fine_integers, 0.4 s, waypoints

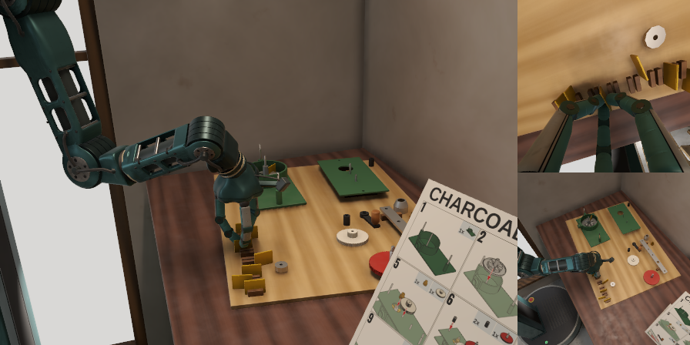R 420 -148 40, 0 0 -100, -83 -56 0, 4, tips 0 -8 153, 11 7 153, -8 5 153. Base. Camera 241 -1107 562, 21 91 -37, 97 -25 -5
42004,-14821,3991,27738,-14741,59,382,0,-802,15343,1136,656,15348,-823,475,15324,0,0,0

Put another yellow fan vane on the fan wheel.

42219,-14440,5272,27675,-14854,60,484,0,1080,14261,-1212,-672,13816,1235,-716,13750,-24,0,11
